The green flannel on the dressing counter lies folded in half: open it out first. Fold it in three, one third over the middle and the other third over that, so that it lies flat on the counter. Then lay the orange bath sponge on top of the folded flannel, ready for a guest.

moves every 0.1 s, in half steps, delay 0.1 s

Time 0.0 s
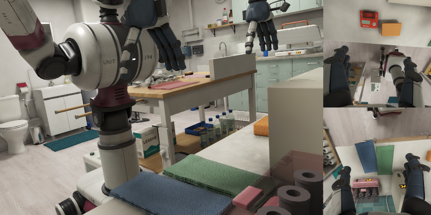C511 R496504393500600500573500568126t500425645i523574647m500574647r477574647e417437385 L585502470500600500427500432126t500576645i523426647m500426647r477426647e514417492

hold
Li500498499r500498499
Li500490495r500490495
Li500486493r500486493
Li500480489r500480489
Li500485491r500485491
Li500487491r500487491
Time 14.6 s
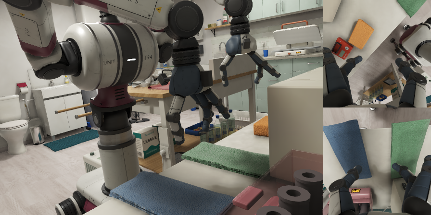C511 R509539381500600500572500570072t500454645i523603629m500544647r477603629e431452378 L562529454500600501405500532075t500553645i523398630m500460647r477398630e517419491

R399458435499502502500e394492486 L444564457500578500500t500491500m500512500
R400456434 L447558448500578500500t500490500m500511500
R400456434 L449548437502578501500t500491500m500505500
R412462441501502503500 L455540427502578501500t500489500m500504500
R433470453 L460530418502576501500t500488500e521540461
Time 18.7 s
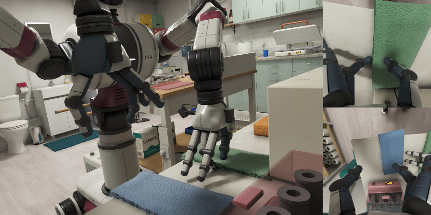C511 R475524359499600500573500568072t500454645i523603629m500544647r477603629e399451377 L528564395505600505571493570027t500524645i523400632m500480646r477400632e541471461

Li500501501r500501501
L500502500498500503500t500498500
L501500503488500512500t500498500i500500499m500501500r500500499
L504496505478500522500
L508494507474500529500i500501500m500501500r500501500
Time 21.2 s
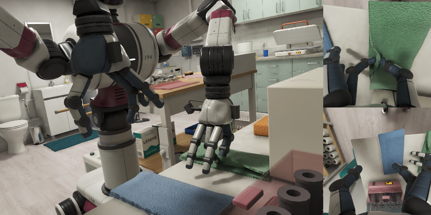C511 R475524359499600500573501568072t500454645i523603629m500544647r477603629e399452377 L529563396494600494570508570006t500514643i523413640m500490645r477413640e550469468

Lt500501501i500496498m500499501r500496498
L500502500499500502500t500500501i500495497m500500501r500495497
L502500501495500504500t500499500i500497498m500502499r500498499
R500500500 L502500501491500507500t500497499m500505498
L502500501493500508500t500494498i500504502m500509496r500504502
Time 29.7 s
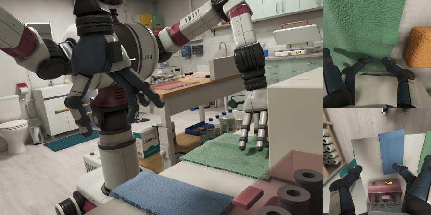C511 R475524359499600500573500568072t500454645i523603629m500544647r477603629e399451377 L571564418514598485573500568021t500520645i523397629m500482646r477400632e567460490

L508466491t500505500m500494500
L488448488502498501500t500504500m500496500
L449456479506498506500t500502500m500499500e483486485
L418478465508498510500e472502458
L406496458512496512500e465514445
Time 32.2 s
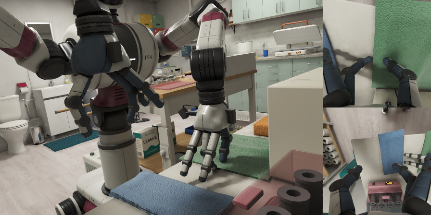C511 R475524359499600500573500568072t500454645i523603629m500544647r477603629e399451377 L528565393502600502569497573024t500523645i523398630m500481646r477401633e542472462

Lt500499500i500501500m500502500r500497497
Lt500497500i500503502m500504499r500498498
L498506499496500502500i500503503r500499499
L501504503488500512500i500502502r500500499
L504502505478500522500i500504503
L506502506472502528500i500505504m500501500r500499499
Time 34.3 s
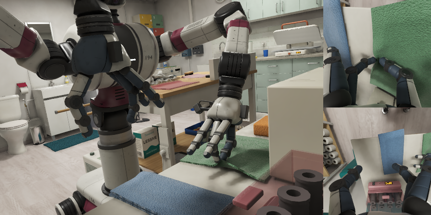C511 R475524359499600500573501568072t500454645i523603629m500544647r477603629e399452377 L529563395475593474564536568005t500513643i523408638m500491645r477405636e563473478

L492510493535500465500i500496497r500502502
L492510493535500465500i500494496m500499501r500502501
L492510493532500470500t500502501i500494495m500498501r500501500
L495508497520500482500t500503502i500494495r500497498
Li500497497r500495497
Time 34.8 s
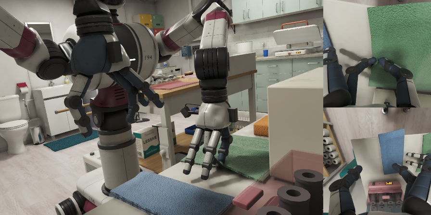C511 R475524359499600500573500568072t500454645i523603629m500544647r477603629e399452377 L528565394501600500569499572006t500514644i523403634m500490645r477406636e544471463

L502508501m500498502r500496497
Li500499499r500497497
L500500500m500498502r500497497
Li500498499r500495496
hold
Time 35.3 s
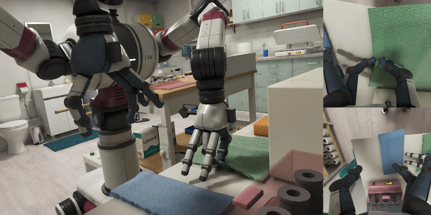C511 R475524359499600500573500568072t500454645i523603629m500544647r477603629e399452377 L528564393501600501569498572008t500515644i523401632m500489646r477404635e543471462

hold
Lt500500501i500499499
hold
L500500500
Lm500501500
hold
Lt500499500
hold
Lt500500499i500497497m500499500r500499499
Lt500503500m500496500
Lt500505500i500496496m500494500r500498498
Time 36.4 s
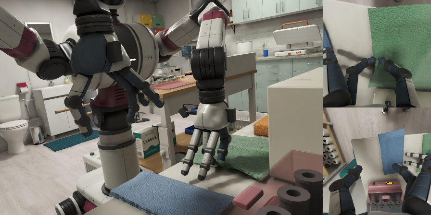C511 R475524359499600500573500568072t500454645i523603629m500544647r477603629e399452377 L528564394501600501569498572008t500514645i523401632m500488646r477399631e543471463

Lt500505500i500497498m500494500
Lt500505500
Lt500504500i500497497
hold
L500502500500498500500t500503500
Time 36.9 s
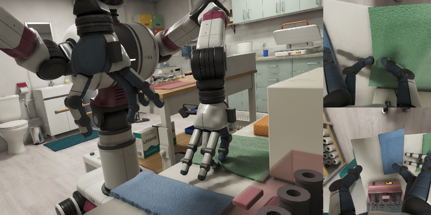C511 R475524359499600500573500568072t500454645i523603629m500544647r477603629e399452377 L528564393501600501569498572020t500520645i523398630m500482646r477399631e543471463

L502504497500482500500
L504508493500462500500
L506508494500452500500t500499500m500503499r500498498
L508508495500450500500t500496499i500505504m500507498r500501501
L504506498500464500500i500506505m500506498r500503503
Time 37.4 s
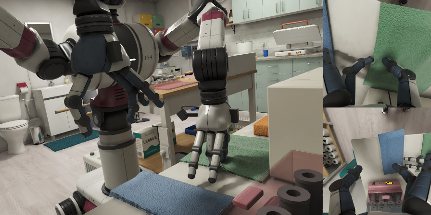C511 R475524359499600500573500568072t500454645i523603629m500544647r477603629e399452377 L529565392501600501547498588019t500520644i523397629m500483646r477400631e541471461

Li500506505r500504503
L498506499i500506505r500504503
Li500506505r500504503
Li500507505m500501500r500505503
L501504503495500504500t500495499m500506498r500505504
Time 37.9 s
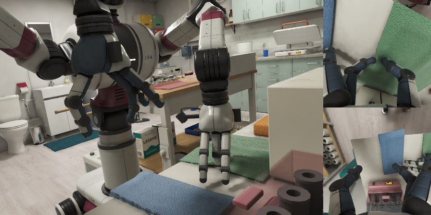C511 R475524359499600500573501568072t500454645i523603629m500544647r477603629e399452377 L530565392502600502536498593012t500518643i523407637m500488644r477405636e540471461

L503504507490502506500t500494499i500505503m500507498r500507504
L504504509482508510500t500494499i500506503m500507498r500507504
L502502508477516512500i500506504r500504503
L500500507474524512500t500496500i500507504m500505499r500506503e555494540
L499500509477528512500i500506503m500505498r500505502
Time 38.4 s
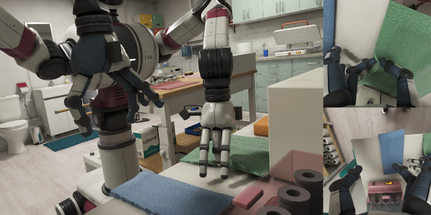C511 R475524359499600500573500568072t500454645i523603629m500544647r477603629e399452377 L530564394495599488543513589003t500513642i523415642m500493644r477413641e550467469

L499500506484532511500t500496500i500503501m500506498r500501500
L498498503491532507500i500502501r500503501
L499500502496522502500t500496499i500503501m500507497r500505502
L500500500499510502500t500496499m500508497r500505502
Lt500496499
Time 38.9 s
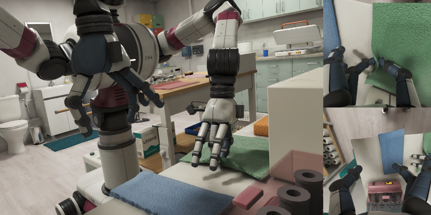C511 R475524359499600500573500568072t500454645i523603629m500544647r477603629e399452377 L530564395485597481561524575002t500512643i523421645m500492644r477421644e557469473

hold
Lt500495499
Lm500509497
L497502501
Lt500495498
Lt500494498m500510496
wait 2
L503492507497506501500
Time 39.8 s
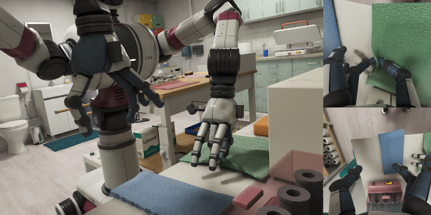C511 R475524359499600500573500568072t500454645i523603629m500544647r477603629e399452377 L529564395484597481561525575001t500511644i523423645m500492645r477422645e557469473

L512480514495512501500
L524468526492516505500
L531464534490516506500
L537468540489512507500
L542480543489506510500
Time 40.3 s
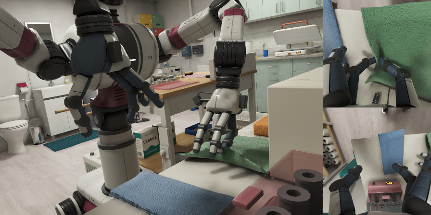C511 R475524359499600500573500568072t500454645i523603629m500544647r477603629e399452377 L534557401479595476569531566001t500511644i523423645m500492645r477422645e566466485

L545496545487502513500e558522579
L545508545485502514500
L538518541487498513500t500494498
L530522532491496511500
L521522524495496509500
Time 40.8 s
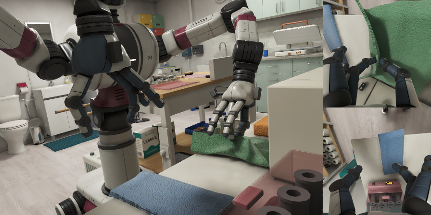C511 R475524359499600500573500568072t500454645i523603629m500544647r477603629e399452377 L545557412469588466565546560001t500511644i523423645m500492646r477422645e578472504

L514516515499496506500m500511495
L507510509500498504500
hold
hold
hold
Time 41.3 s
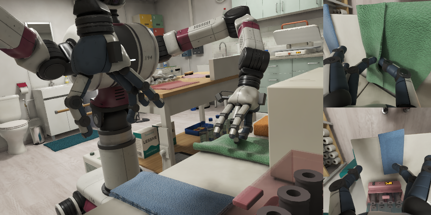C511 R475524359499600500573500568072t500454645i523603629m500544647r477603629e399452377 L548560415466586463562550561001t500511644i523423645m500492646r477422645e580475507

hold
L505498503496506495500
L508496507493514491500
L507498509494514494500
L504498505496512495500i500499500
Lt500498499i500493497m500506497r500494497
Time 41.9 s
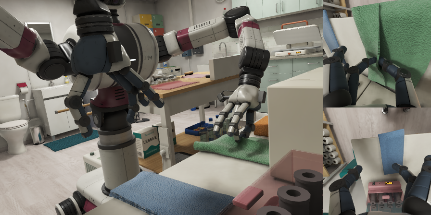C511 R475524359499600500573500568072t500454645i523603629m500544647r477603629e399452377 L549560416466587463569549553001t500511644i523422645m500492646r477422645e581475509

Lt500504500i500486492m500496499r500483491
Lt500509501i500483490m500490501r500481488
Lt500510501i500484489m500489501r500485490
Lt500507501i500487490r500490492
hold
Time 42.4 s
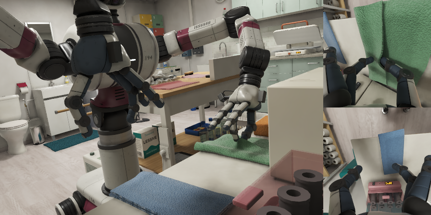C511 R475524359499600500573500568072t500454645i523603629m500544647r477603629e399452377 L549560416466587463570549552020t500520645i523402633m500482646r477401632e581475509

Lm500499500
L502498501t500502500m500498500r500498498
L502488501t500502500
L502476501t500504500m500496500
L500472500506498494500m500497500
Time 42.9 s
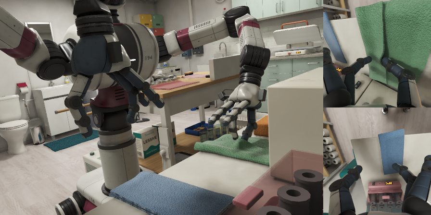C511 R475524359499600500573500568072t500454645i523603629m500544647r477603629e399452377 L549557416467587463570549552026t500522645i523398629m500479646r477398629e581474510

L496474495514494488500
L492484490522492483500
L491492488526492480500e461458440
L491498488527492479500e457466435
L489500487527490479500
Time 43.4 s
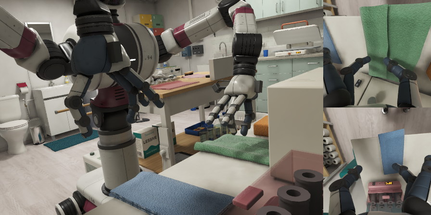C511 R475524359499600500573501568072t500454645i523603629m500544647r477603629e399452377 L548554415482596479572527564030t500525645i523398629m500477646r477397629e572463497

L488500486527490479500
L489500487527490479500
L492502490522492483500
L492502493514496488500
L496500495507498492500
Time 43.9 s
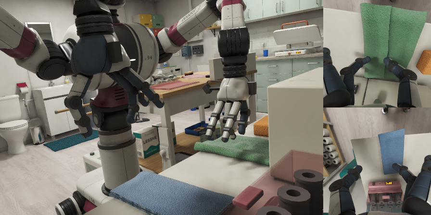C511 R475524359499600500573501568072t500454645i523603629m500544647r477603629e399452377 L546554412499600499569501572030t500525645i523398629m500477646r477397629e560458482

hold
hold
hold
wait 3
L502500501
hold
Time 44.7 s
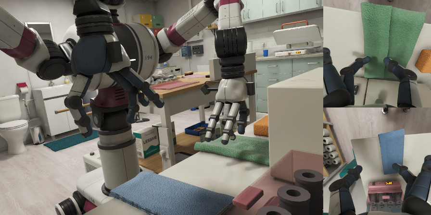C511 R475524359499600500573500568072t500454645i523603629m500544647r477603629e399452377 L546554412501600499569500573030t500525645i523398629m500477646r477397629e559458481

hold
hold
Rt500504500m500492500 L497514501502500501500
Rt500507500m500488500 L497530501502502501500
Rt500508500m500488500 L497540498
Rt500511500m500488500 L495540497
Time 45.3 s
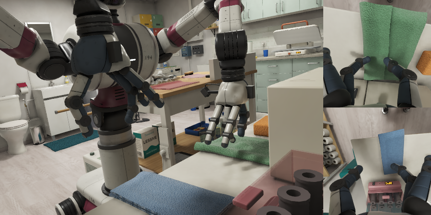C511 R475524359499600500573500568060t500458645i523603629m500536647r477603629e399452377 L545558412500600500569500572030t500525645i523398629m500477646r477397629e559461479

Rt500512500m500489500 L483530485500502500500
Rt500512500m500495500 L471518474e485524475
Rt500507500m500495500 L458508461499502502500
Rt500506498i500498501m500490497r500498501 L450504454499502502500
Rt500504500i500500501m500498500r500500501 L446502449500504500500m500499501
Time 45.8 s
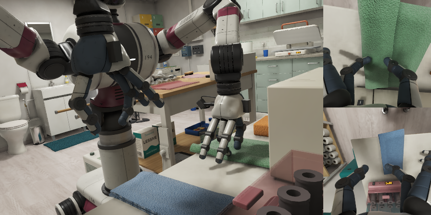C511 R475524359499600500573501568035t500471645i523603629m500524647r477603629e399451377 L539563406500600500570500571029t500525645i523398629m500478646r477397629e554466472

Rt500507499i500499501m500492498r500499501 L446502449t500499500
Rt500513497i500497503m500485495r500497503 L445502451500502500500m500498501
Rt500501500i500501499m500503501r500501499 L445502451499504502500
L445502448m500497501
L449498453498504499500t500503500m500492501e457526467
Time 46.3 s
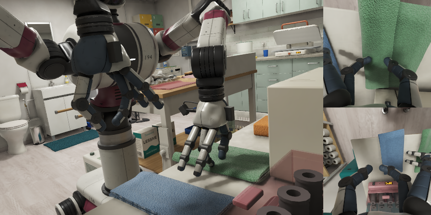C511 R475524359499600500573501568018t500480644i523601631m500515645r477601631e399451377 L525563393499600501573500569029t500525645i523398629m500479646r477397629e541472461

Ri500501499r500501499 L472478476498506499500t500513500m500482501
L502456504500512500500t500524499m500471500
L537448536500526500500t500529499m500470499
R502500504 L559454561500542500500t500522499m500482499
R515508514 L571460572499548502500t500512499m500493499
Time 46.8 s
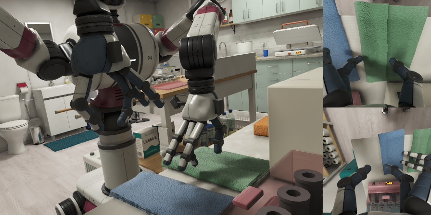C511 R475524359499600500573500568029t500476644i523602629m500523647r477602629e399452377 L524555393500600500582500557081t500548645i523398629m500449647r477397629e545465466

R532516528 L573464573500548500500t500505500m500499500e576466575
R550524546 L572466575502548501500
R563530558 L574470574502550501500
R569534564e570496500 L578482572503552499500
R571534565501500498500 L583492572503554499500
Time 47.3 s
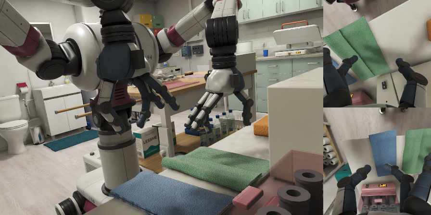C511 R487530370499600500573501568029t500476644i523602629m500523647r477602629e413449377 L543546413500600500599500515092t500556645i523398629m500446647r477397629e564458486

R571536565 L584500571503554499500e556512578
R572536563 L584504571500554500500
R574536560 L583506568500552500500
R576538557 L583504568501552498500
R576542552e588520517 L582506570503554499500e532520575
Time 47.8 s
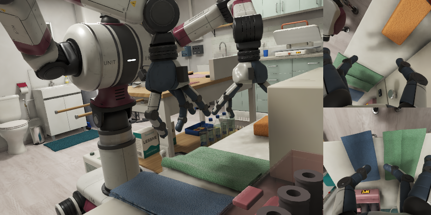C511 R506539386499600500573501568029t500476644i523602629m500523647r477602629e436450380 L566546431500600500594500466093t500556645i523398629m500446647r477397629e576461508

R577544546498500499500e587528519 L581506567502552501500e529524573
R579544542e585532525 L568506554500542500500e521518559
R580544545e585536529 L546504539501530498500e512512542
R578544544 L524500519501518498500
R575544542500500500500
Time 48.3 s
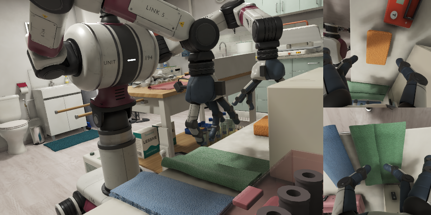C511 R527551399499600499573501568029t500476644i523602629m500523647r477602629e459459388 L583547446500600500575500433093t500556645i523398629m500446647r477397629e581466522

R563536535
R546526525498500499500 L500500500
R523512512
R507504504
hold
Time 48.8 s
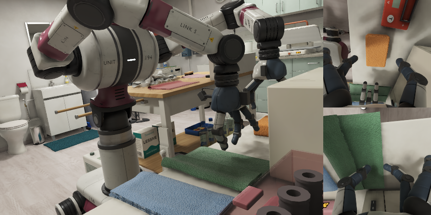C511 R539558406498600499573502568029t500476644i523602629m500523647r477602629e470465394 L583547446500600500574500432093t500556645i523398629m500446647r477397629e581466522

hold
hold
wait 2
R498498499
hold
hold
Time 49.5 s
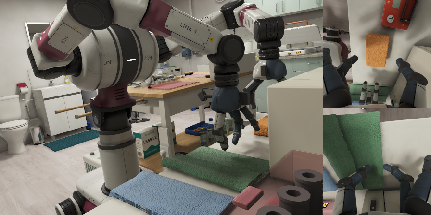C511 R539558406499600499573502568029t500476644i523602629m500523647r477602629e469465394 L583547446500600500574500432093t500556645i523398629m500446647r477397629e581466522

hold
R500520507
R501538514500498500500
R501536514e510524499
R500522507e504516498
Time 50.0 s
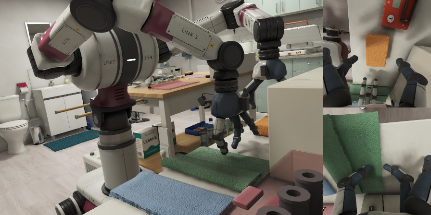C511 R539563408499600499573502569029t500476644i523602629m500523647r477602629e471468394 L583547446500600500574500432093t500556645i523398629m500446647r477397629e581466522

R499512502
R500508500t500503500m500496500
Rt500504500m500495500
Rt500501500m500499500 L500502500
Rt500502500i500498502m500496499r500498502
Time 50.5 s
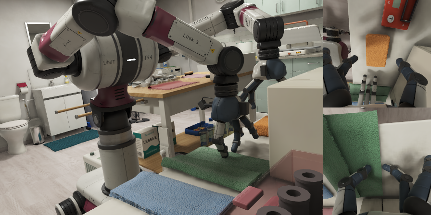C511 R539565408499600499573502569025t500478644i523602629m500520647r477602629e472469394 L583547446500600500574500432093t500556645i523398629m500446647r477397629e581466522

Rt500502500i500497503r500497503
Ri500496504r500496504
R500504500504500498500i500494505r500494505
R498502499512500488500t500502500m500498500
R495500497520500477500i500498502r500498502
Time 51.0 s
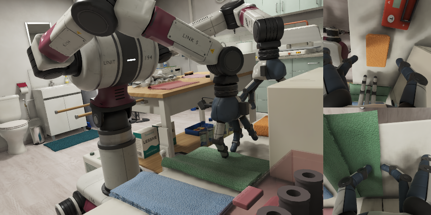C511 R539564408502600502573498569021t500478644i523596634m500517646r477596634e470469392 L583547446500600500574500432093t500556645i523398629m500446647r477397629e581466522

R492500493526500471500t500502500i500498502r500498502
R494500494528500472500t500503500
R494500494527500474500i500500499m500499500r500500499
R493500496525500473500
R493500496524500475500t500501500m500498499
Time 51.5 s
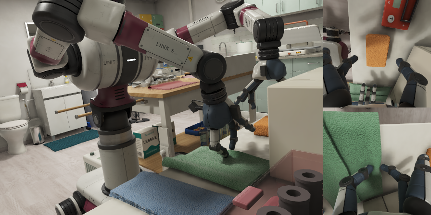C511 R538563407525594523568466564016t500482644i523594637m500516646r477594637e453473379 L583547446500600500574500432093t500556645i523398629m500446647r477397629e581466522

R495500497521500480500m500498500
R498502496513500487500i500505496m500499500r500505496
R500502500t500499501i500506495m500501500r500506495
Ri500507495m500501500r500507495
Ri500506495r500506495
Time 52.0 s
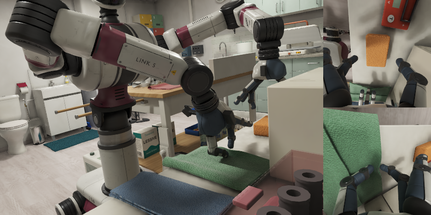C511 R537563407534588532564453561014t500483644i523595636m500515646r477595636e447478374 L583547446500600500574500432093t500556645i523398629m500446647r477397629e581466522

hold
Rt500499501i500503497m500499500r500503497
Rt500501500i500498501m500496499r500498501
R500504500499500502500t500502500i500494504m500495499r500494504
R501506503489500514500i500494505r500494505e526486515
